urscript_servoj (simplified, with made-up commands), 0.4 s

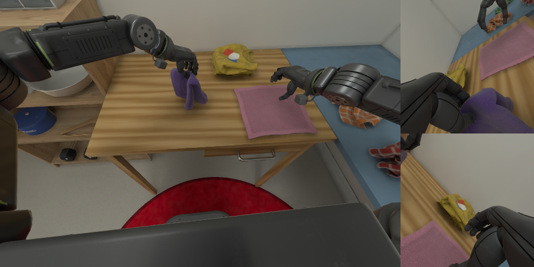R joints 76 88 -81 129 46 -40 50, 498 -304 911, 34 7 -94, 92 18 35, 55, tips 13 5 104, 17 73 105, 4 73 105, -10 73 102, -23 74 92. L joints 100 27 -102 84 110 -39 -15, 580 -17 919, 5 -13 -99, -41 90 -14, 6, tips 11 -32 103, 17 -52 106, 3 -51 106, -11 -46 103, -23 -45 92. Torso joints 604. Base. Head -6 57. Camera 123 -8 1264, 54 -5 -84, -10 -100 0
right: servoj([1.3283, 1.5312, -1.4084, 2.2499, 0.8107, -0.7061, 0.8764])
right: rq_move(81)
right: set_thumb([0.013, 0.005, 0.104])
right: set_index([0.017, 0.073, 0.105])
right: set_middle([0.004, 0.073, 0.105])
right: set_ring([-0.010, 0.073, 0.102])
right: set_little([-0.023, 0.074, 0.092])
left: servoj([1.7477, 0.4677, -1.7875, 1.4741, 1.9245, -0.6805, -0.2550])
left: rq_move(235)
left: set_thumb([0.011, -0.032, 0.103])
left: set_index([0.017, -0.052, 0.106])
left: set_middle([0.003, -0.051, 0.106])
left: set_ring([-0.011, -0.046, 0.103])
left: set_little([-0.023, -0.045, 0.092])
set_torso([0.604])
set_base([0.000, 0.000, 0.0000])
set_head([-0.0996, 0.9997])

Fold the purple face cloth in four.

right: rq_move(82)
right: set_little([-0.023, 0.075, 0.092])
left: servoj([1.8511, 0.4581, -1.9313, 1.5721, 1.6911, -0.5227, 0.1802])
left: rq_move(255)
left: set_thumb([0.015, -0.052, 0.095])
left: set_index([0.017, -0.037, 0.100])
left: set_middle([0.004, -0.042, 0.102])
left: set_ring([-0.011, -0.044, 0.102])
set_head([-0.1004, 0.9977])
